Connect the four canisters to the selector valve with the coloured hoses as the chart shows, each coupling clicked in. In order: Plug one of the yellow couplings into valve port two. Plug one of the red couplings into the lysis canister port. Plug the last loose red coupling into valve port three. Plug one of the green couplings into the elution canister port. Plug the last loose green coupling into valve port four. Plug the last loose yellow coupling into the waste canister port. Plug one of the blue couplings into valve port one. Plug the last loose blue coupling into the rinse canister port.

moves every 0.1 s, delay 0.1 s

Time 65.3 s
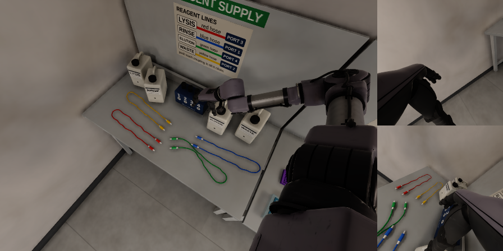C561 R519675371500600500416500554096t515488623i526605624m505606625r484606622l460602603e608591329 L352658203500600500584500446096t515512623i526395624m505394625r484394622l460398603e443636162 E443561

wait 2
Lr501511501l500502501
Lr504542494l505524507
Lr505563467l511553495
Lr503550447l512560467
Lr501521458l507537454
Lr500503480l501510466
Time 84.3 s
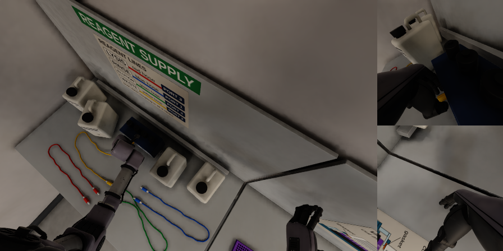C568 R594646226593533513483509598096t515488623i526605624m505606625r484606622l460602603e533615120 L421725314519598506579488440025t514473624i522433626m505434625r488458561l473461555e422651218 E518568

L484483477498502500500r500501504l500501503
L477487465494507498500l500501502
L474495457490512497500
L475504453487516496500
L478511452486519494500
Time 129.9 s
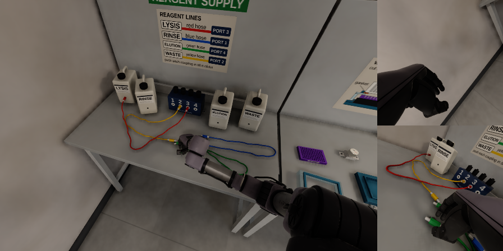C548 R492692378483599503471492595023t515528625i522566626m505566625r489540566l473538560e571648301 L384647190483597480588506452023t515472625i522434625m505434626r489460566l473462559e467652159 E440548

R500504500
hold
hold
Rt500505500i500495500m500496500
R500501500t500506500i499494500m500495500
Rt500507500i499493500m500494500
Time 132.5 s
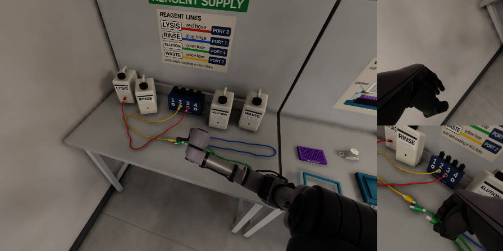C548 R505681383484599503524501597008t515536624i521559625m505559625r488542556l472539551e572644307 L384647190483597480588506452023t515472625i522434625m505434626r489460566l473462559e467652159 E440548

R523495508495532501500
R523496509496532502500
R524497510496532502500
R524498509496533502500
R523498509497533503500
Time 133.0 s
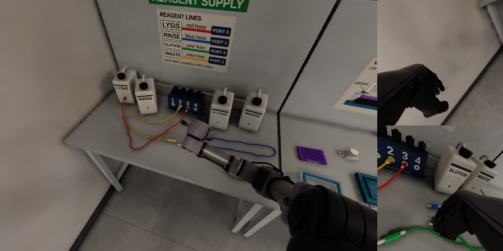C548 R518679388482598506576510564008t515536624i521559625m505559625r488542556l472539551e568641313 L384647190483597480588506452023t515472625i522434625m505434626r489460566l473462559e467652159 E440548

R522499509498531504500
R522499509498531504500
R522499509498531504500
R521500510499532504500
R521501511499531504500
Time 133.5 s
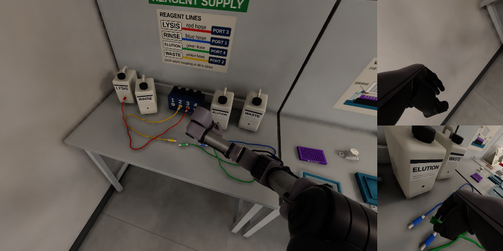C548 R530679394480597515598519509008t515536624i521559625m505559625r488542556l472539551e568634321 L384647190483597480588506452023t515472625i522434625m505434626r489460566l473462559e467652159 E440548

R518501511500528504500
R515502511500524503500
R511503509500517502500
R506502507500508501500
R503502504
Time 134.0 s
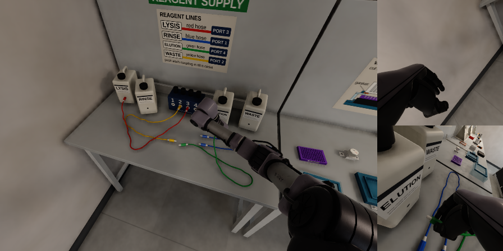C548 R537680399481596522593525472008t515536624i521559625m505559625r488542556l472539551e566629326 L384647190483597480588506452023t515472625i522434625m505434626r489460566l473462559e467652159 E440548

hold
hold
hold
R502500510
R504499519501500500500
R504498523
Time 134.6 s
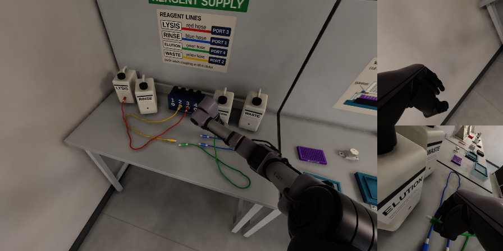C548 R538681403481596522593525472008t515536624i521559625m505559625r488542556l472539551e562628328 L384647190483597480588505452023t515472625i522434625m505434626r489460566l473462559e467652159 E440548

R505499521
R504500515500500499500
R502500510
R501500507
R501500505
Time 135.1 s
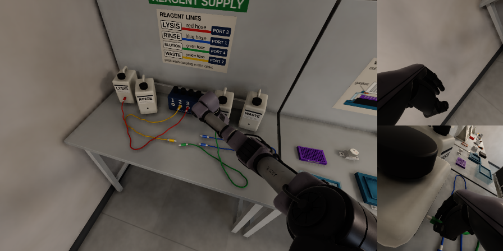C548 R540680411482596522593524472008t515536624i521559625m505559625r488542556l472539551e554625331 L384647190483597480588506452023t515472625i522434625m505434626r489460566l473462559e467652159 E440548

R502500505
R502499505
R500498504501500500500t507535482i498478490m500482490l500501500
hold
hold
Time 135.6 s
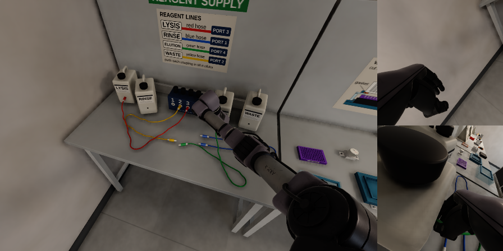C548 R541680413482596522593524472008t515536624i521559625m505559625r488542556l472540551e553624332 L384647190483597480588505452023t515472625i522434625m505434626r489460566l473462559e467652159 E440548

R500499502
hold
R501499503
R501499504
R501498506
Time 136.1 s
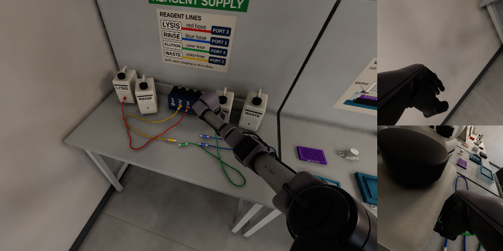C548 R541680413482596522593524472008t515536624i521559625m505559625r488542556l472540551e552624332 L384647190483597480588506452023t515472625i522434625m505434626r489460566l473462559e467652159 E440548

R502497507
R502497509
R503497510
R503496510
R502496509
